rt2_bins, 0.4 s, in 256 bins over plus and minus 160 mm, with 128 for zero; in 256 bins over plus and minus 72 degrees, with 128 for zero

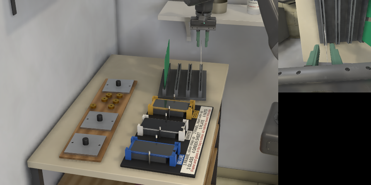R 523 -359 167, 0 0 -100, 96 26 0, 24. Base. Camera 17 1526 948, 35 -81 -47, -92 -39 -2

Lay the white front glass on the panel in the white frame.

0 128 128 128 128 128 128 255 128 128 128
